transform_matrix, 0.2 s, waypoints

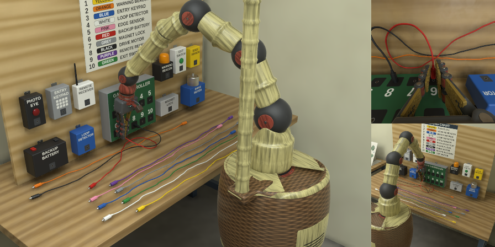R 666 226 847, 19 4 -98, -21 98 0, 12. Base. Camera -887 1087 1733, 71 -55 -43, -61 -79 0
matrix: -0.959 -0.212 0.189 0.666 -0.207 0.977 0.043 0.226 -0.194 0.002 -0.981 0.847; gripper: 0.012
base: 0.000 0.000 0.000

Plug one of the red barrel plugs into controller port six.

matrix: -0.956 -0.212 0.201 0.672 -0.208 0.977 0.042 0.227 -0.205 -0.001 -0.979 0.848; gripper: 0.000
